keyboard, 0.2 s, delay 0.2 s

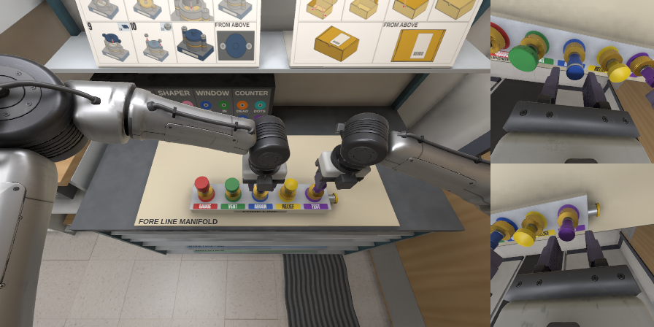R 217 454 222, 0 100 0, 100 0 0, 42. L 42 457 219, 0 100 0, 100 0 0, 41. Base. Head 0 59. Camera 602, 0 85 52, 100 0 0

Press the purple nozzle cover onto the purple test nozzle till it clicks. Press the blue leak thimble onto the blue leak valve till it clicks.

R> d18 r7 s9 z28 L> a34 r26 s2 z29
